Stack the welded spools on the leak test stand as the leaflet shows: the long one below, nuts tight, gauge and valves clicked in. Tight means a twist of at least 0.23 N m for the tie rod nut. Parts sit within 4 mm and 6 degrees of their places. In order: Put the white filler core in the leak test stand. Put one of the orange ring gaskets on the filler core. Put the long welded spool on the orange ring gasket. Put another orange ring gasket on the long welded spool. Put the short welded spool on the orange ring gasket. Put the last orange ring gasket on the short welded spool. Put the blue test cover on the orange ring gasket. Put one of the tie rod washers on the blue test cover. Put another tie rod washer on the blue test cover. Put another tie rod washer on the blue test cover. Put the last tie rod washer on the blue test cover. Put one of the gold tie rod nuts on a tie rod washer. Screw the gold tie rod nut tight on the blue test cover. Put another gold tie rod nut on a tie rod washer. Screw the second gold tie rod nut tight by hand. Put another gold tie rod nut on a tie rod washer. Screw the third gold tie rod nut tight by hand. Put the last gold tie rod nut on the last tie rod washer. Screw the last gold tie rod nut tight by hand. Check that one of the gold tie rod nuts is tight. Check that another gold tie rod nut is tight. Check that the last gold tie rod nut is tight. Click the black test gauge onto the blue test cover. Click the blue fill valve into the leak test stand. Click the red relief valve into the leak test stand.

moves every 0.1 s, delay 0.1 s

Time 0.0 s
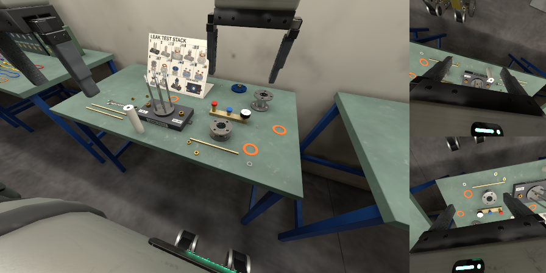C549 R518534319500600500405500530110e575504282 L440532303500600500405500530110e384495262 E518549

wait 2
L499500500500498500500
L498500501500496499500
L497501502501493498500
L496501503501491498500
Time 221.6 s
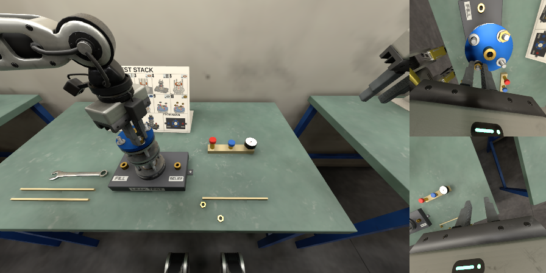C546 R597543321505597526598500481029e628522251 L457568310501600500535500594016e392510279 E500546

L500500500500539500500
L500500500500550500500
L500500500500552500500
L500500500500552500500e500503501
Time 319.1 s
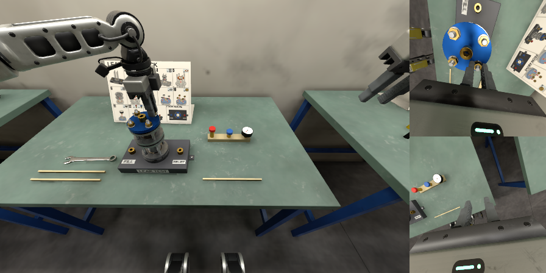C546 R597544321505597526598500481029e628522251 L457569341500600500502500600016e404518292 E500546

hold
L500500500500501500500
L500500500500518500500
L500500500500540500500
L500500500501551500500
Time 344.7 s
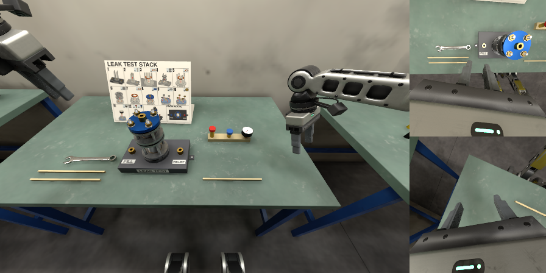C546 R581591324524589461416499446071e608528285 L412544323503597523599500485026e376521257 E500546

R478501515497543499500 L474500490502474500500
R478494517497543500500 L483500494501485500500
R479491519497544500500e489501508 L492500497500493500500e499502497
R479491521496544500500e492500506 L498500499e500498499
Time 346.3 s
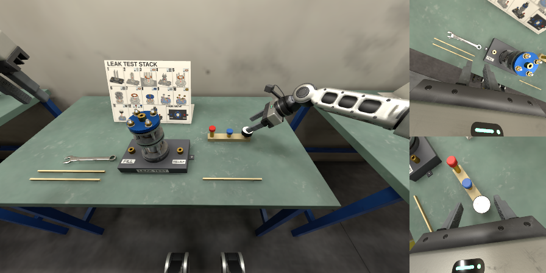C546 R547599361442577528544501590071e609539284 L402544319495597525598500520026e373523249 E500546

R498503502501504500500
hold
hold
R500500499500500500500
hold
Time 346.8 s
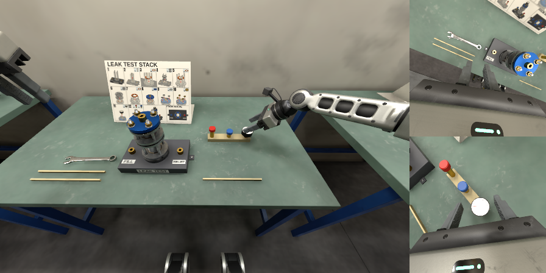C546 R546601362444577532550500587071e609539284 L402544319495597525598500520026e373523249 E500546

hold
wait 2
R500501500
hold
hold
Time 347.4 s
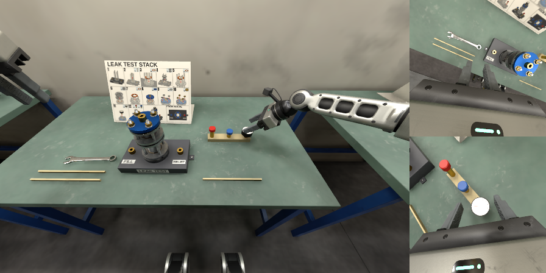C546 R546601362444577532550500587071e610539283 L402544319495597525598500520026e373523249 E500546

R501500500
hold
hold
L511501502499502500500
L524501504498505500500
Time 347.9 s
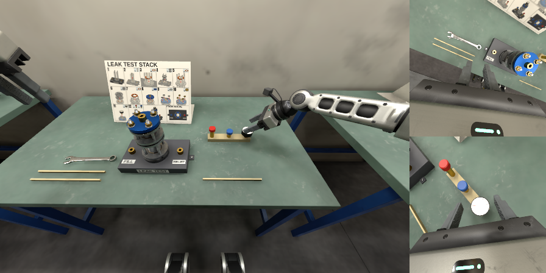C546 R546601362444577532550500587071e610539283 L402544319495597525598500520026e373523249 E500546

L541503506496509500500
L555505508493513500500
L562509509491515500500
L564513509491516500500e527487544
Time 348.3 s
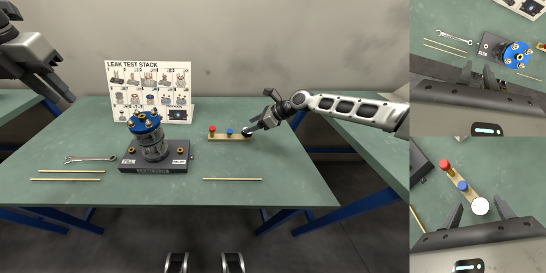C546 R546601362444577532550500587071e610539283 L422546323498598517600501504026e380518266 E500546

L562520509491517500500e530491542
L558525508492516500500e532498540
L548529507493514501500e530504534
L537529506495510501500e525506526
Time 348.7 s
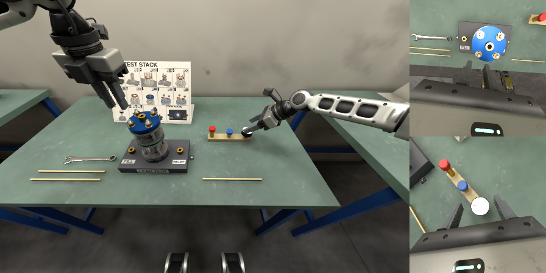C546 R546601362444577532550500587071e610539283 L449556326500600504598501479026e394516283 E500546

L522521504498506500500
L509512501
L502505500
L500501500500500500500
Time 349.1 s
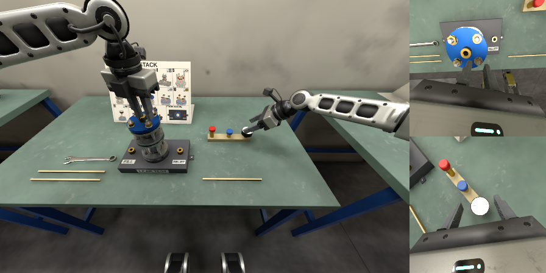C546 R546601362444577532550500587071e610539283 L457564328499600501596501472026e398518288 E500546

hold
hold
L499506500
L499511500499500499500
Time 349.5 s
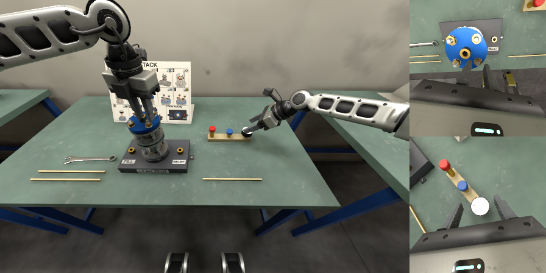C546 R546601362444577532550500587071e610539283 L457565328499600501596501472026e398519288 E500546

L500513500
L500511500
hold
L500502500
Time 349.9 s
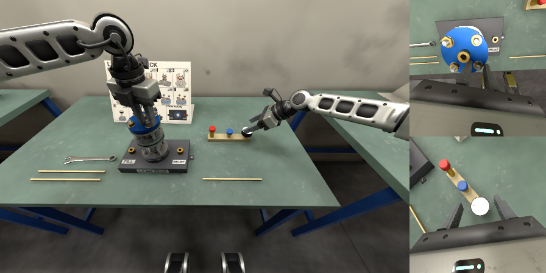C546 R546601362444577532550500587071e610539283 L457569328500600500596500472026e398521288 E500546

hold
L500500500500500500474
hold
hold
hold
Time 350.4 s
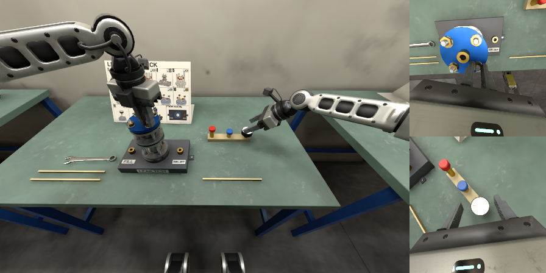C546 R546601362444577532550500587071e610539283 L457569328500600500596500472016e397521288 E500546

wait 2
L499499500500504500500
L499499500500507500500
L499499500500510500500
L499499500500510500500
L499499500500507501500
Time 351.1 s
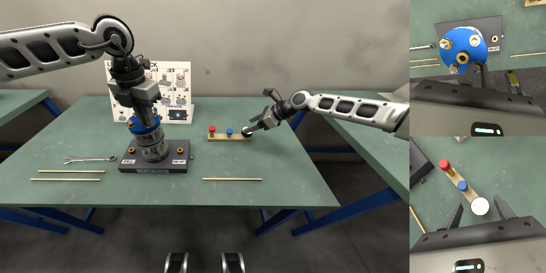C546 R546601362444577532550500587071e609539283 L457569328501600500593499464016e397521288 E500546

hold
L499499500500503500500
hold
hold
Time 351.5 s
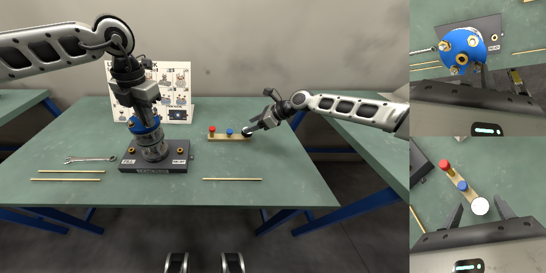C546 R546601362444577532550500587071e609539283 L457569328500600499592500461017e398521288 E500546

L499499500500502500514
L499499500500502500509
hold
hold
hold
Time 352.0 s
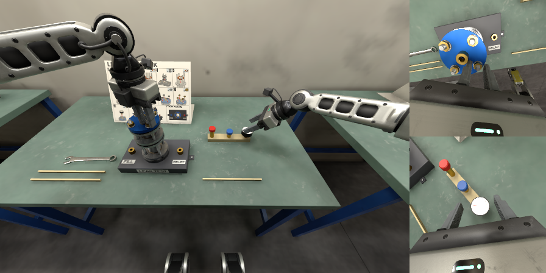C546 R546601362444577532550500587071e610539283 L457569328500600499592500460025e398521288 E500546

hold
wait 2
R499500500 L500495500
L499489500
L495480499501499500500
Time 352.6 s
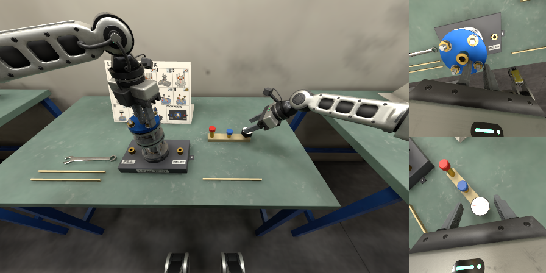C546 R546601362444577532550500587071e610539283 L457568328500600499591500460025e398520288 E500546

L489472499502496499500
L476468496503491499500
L462469494505486498500
R499500500 L451472493507483498500
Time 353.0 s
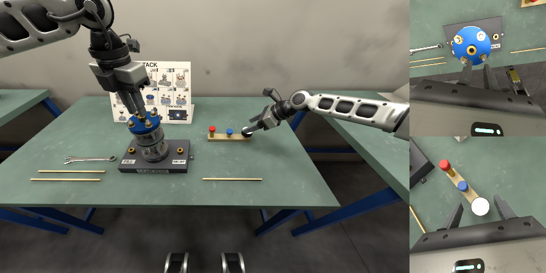C546 R546601362444576532550500587071e609539283 L451557327501600502594500466026e394517283 E500546

L444477492508481499500
L442484492508480499500
L440489491508480500500
L441493491508482501500
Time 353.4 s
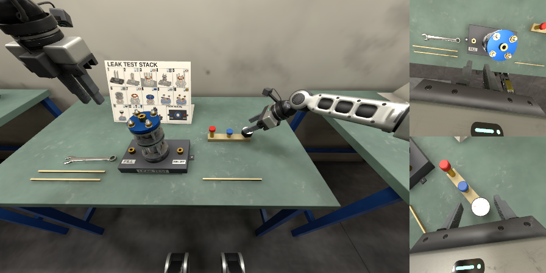C546 R546601362444576532550500587071e609539284 L428547323501599515600500494026e381518266 E500546

L446496492507484501500
L460498494505488501500
L475499497502493501500
L489500499501497501500
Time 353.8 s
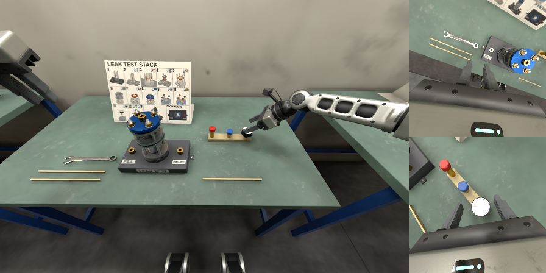C546 R546601362444577532550500587071e610539284 L405545320496597525598500518026e374523251 E500546

hold
L500500500
hold
R500501501
R500506501
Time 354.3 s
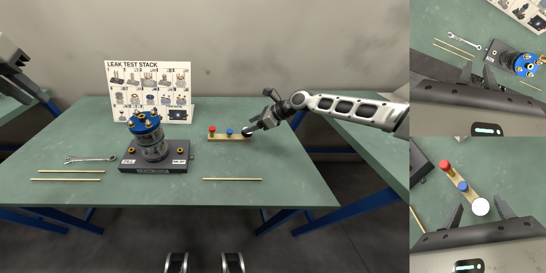C546 R546601362444577532550500587071e609539284 L402544319494596526598500521026e373524249 E500546

R501512501
R501518502
R500520501
R500516500
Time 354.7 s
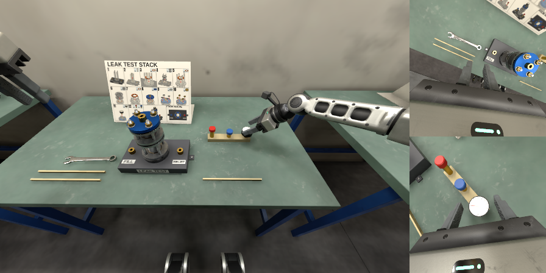C546 R546606363444577532550500587071e608541284 L402544319494596526598500521026e373524249 E500546

R500509500
hold
hold
R500500500500501499460
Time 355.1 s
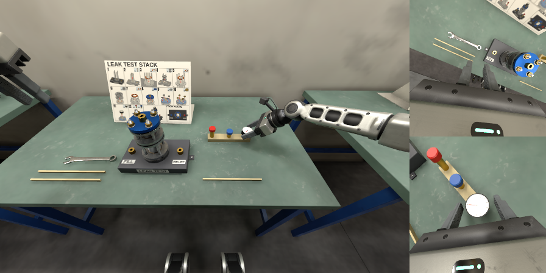C546 R546611363444576532550500587071e607544285 L402544319494596526598500521026e373524249 E500546

R500500500500501499460
R500500500500500500460
R501500500500500500490
R501500500500500500490
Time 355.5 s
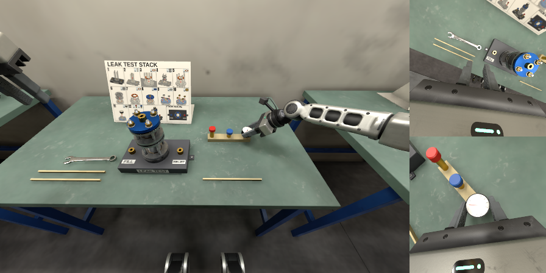C546 R546611363445577532550500586048e607544285 L402544319494596526598500521026e373524249 E500546

R500500500500500500490
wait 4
R500494500 L500493503502500500500
R500487500 L500486506504500501500
R500473500 L500477510507500501500e502491503
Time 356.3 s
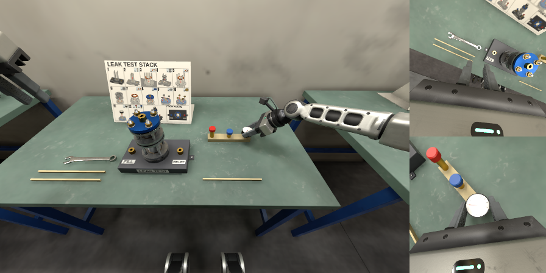C546 R546610363445577532550500586048e608543285 L402543320494596527598500521026e373524249 E500546

R500461500 L500472513509500501500
R500450500e506475497 L499476511507500502500
R500447500e506473497 L500484508505500501500
R500458500 L500492504
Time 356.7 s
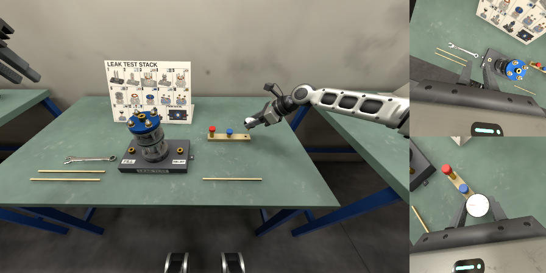C546 R546591363445577533551500586048e611532283 L402532325492592538598500521026e374519252 E500546

R500474500
R500487500
hold
L500500500
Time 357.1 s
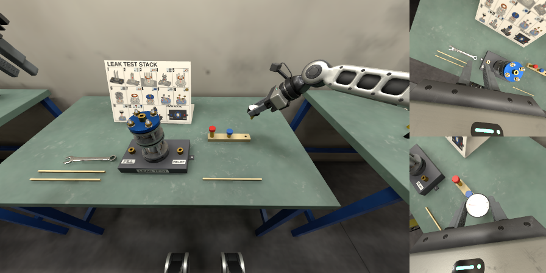C546 R546581363445577532550500586048e611529282 L402531326492592539598499521026e374519252 E500546

hold
hold
R500505500e499506501 L500505500e500505500
R500513500e500514501 L500513500e500513500
R500520500e500519500 L500520500e500519499
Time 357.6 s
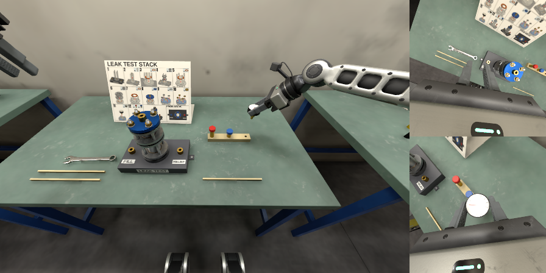C546 R546581363445577532550500586048e611530282 L402531326492592539598499521026e374519252 E500546

R500523501e500522500 L500523500e500522499
R499522500e500522500 L500522500e500523500
R500517500e500519500 L500518500e500520501
R500509500e500511500 L500510500e500511501
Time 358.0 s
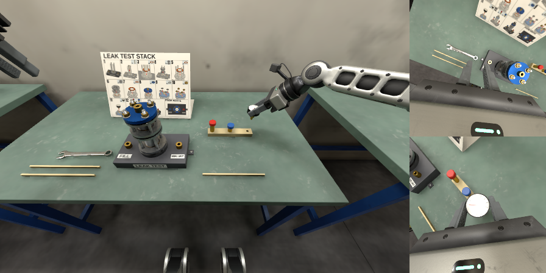C546 R546581363445577532550500586048e611530282 L402531326492592539598499521026e374519252 E500546

hold
hold
R500490500
R500481500
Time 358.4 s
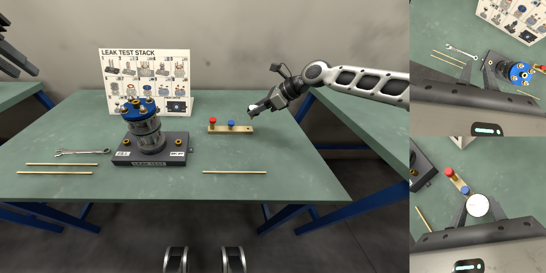C546 R546581363445577532550500586048e611530282 L402531326492592539598499521026e374520252 E500546

R500476500
R500479499
R500487500
R500496500
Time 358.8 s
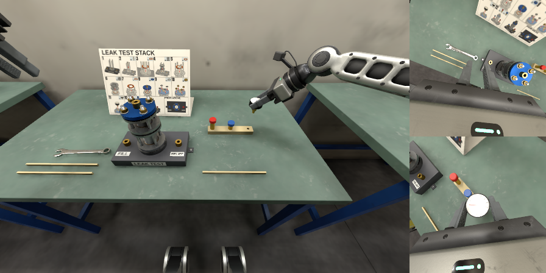C546 R546572363445577533550500586048e611527282 L402531326492592539598499521026e374520252 E500546

hold
hold
B500500503
B500500514
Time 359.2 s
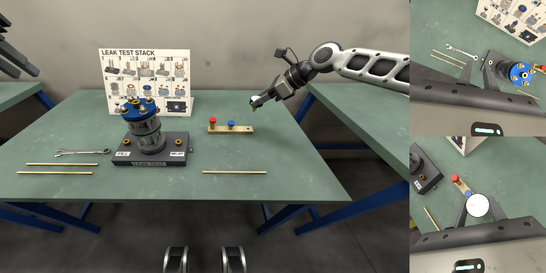C546 R546571363445577532550500586048e611527282 L402531326492592539598499521026e374520252 E500546

B500500528
R498500500 L498500499 B500500542
B500500553
L499500499 B500500562
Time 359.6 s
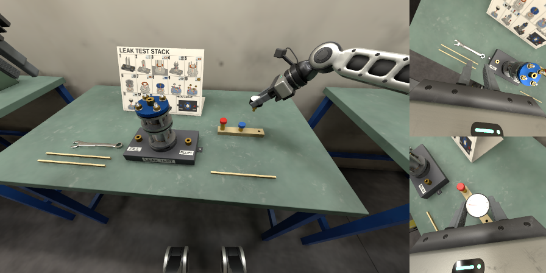C546 R546571363445577532550500586048e612527280 L401531326492592539598500521026e375520255 E500546

B500500568
R499499500 B500500571
B500500570
B500500566
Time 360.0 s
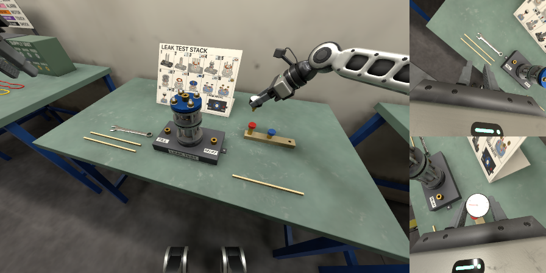C546 R546571363445577532550500586048e613527279 L401531325492592539598499521026e375520255 E500546

R501500500 B500500559
B500500550
B500500538
R501500500 B500500523
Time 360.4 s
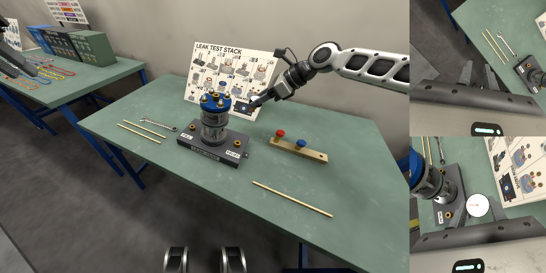C546 R546571363445577532550500586048e611527282 L401531325492592539598499521026e374520252 E500546

R502500499 L501500501 B500500509
L501500501500500501500
hold
R500499500 L500500500
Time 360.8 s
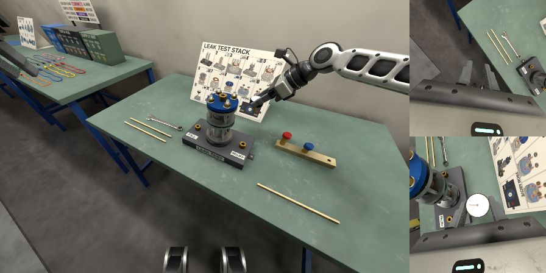C546 R546571363445577532551500586048e611527282 L401531326492592539598500521026e374520252 E500546

hold
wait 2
R500495500e500495500 L500495500e500495500
R500487500e500487500 L500487500e500487500
R500479500e500480500 L500480500e500481500
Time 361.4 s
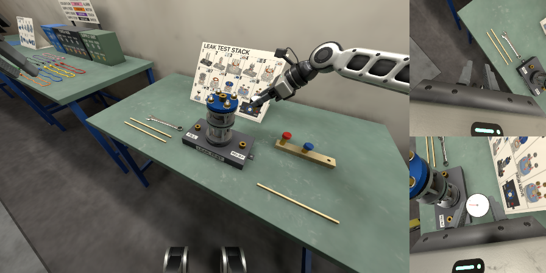C546 R546571363445577532550500586048e611527282 L401531326492592539598500521026e374520252 E500546

R500475500e500478500 L500476500e501478501
R500477500e500480500 L500477500e501480502
R500480500e500482500 L500480500e500482501
R500481500e500481500 L500481500e500481500
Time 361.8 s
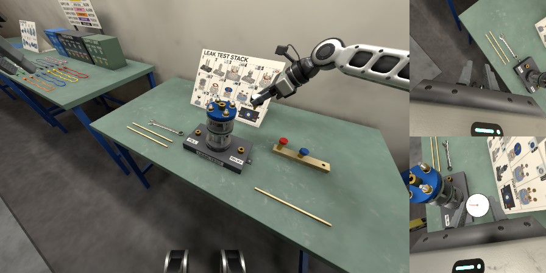C546 R546569363445577532550500586048e611526282 L402530326492592539598500521026e375519253 E500546

R500485500e500482500 L500485500e499482498
R500492500e500488500 L500492500e499488497
hold
hold
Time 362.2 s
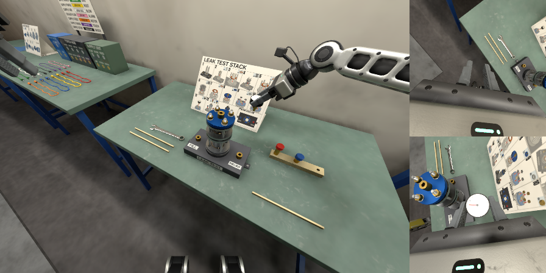C546 R546571363445577532550500586048e611526282 L401531326492592539598500521026e374519252 E500546

hold
hold
hold
B499500493
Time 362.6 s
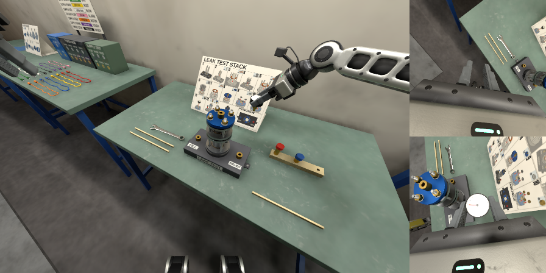C546 R546571363445577532550500586048e611526282 L402531326492592539598500521026e374519252 E500546

B498500479
R501499499 B497500463
R502499499 L502500500 B496500449
R502500499 B496500440
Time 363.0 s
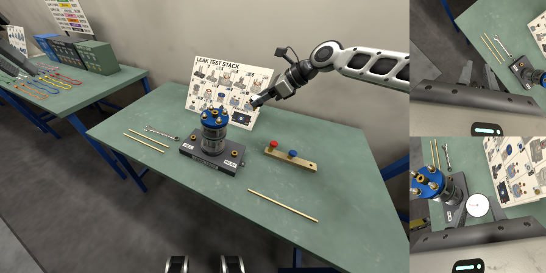C546 R546571363445577532551500586048e613526279 L402531326492592539598500521026e375519255 E500546

L501500500 B495500435
B495501434
L500499500 B495501438
B496500447
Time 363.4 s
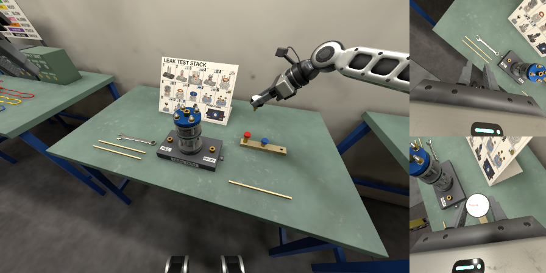C546 R547571363445577532550500586048e611526281 L402531326492592539598500521026e374519252 E500546

B497500459
B498500474
R499499501 L498500499 B501500489
R498499501 B511500489
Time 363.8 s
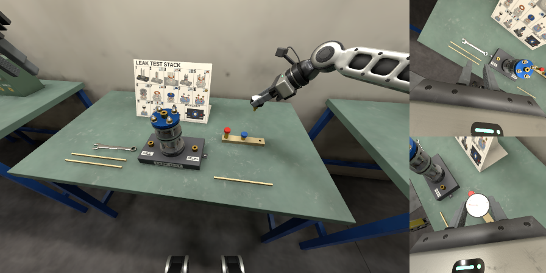C546 R547571363445577532550500586048e611526281 L402531326491592539598500521026e374519252 E500546

R498500501 B526499477
R501502502 B539499464
B544499460
L501501501 B538499465
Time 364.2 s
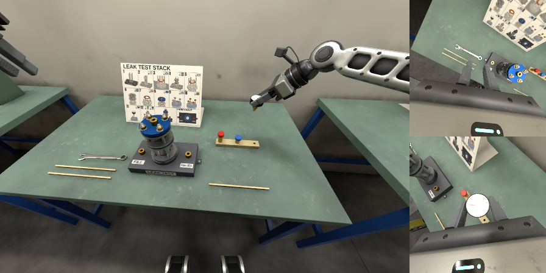C546 R546571363445577532551500586048e612526282 L402531326492592539598500521026e375519257 E500546

B524499477
hold
R499497498 L499498496
L498499497
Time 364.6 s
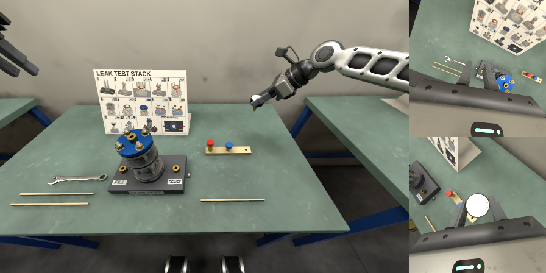C547 R546571363445577532550500586048e611526281 L402531326491592539598500521026e374519252 E500546

hold
hold
hold
hold
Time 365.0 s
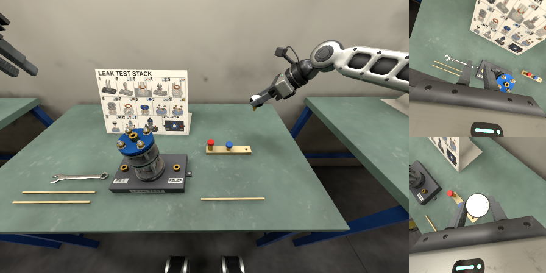C546 R546571363445577532550500586048e611526282 L402531326492592539598500521026e374519252 E500546

R500499500503496498500
R500498499506491496500
R499497498511484493500
R498496498517476490500
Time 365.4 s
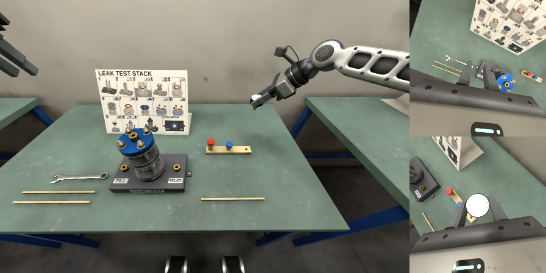C546 R546570363445577532542492591048e611526282 L402531326492592539598500521026e374519252 E500546

R497494497522469487500
R496493496525464485500
R495491495527462484500e501500499
R494490494528461484500e501499499
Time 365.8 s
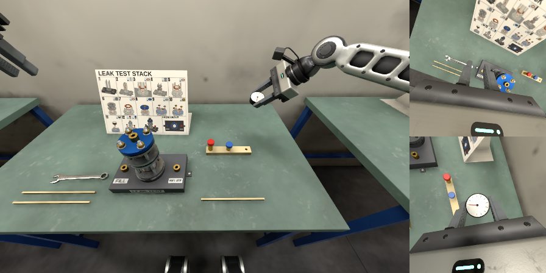C546 R545568362445577532498460592048e612528282 L402531326492592539598500521026e374519252 E500546

R491488492528461484500e501499499
R489487491527461484500e500499500
R486487490527461484500e499498501
R482486489528461484500e498497502
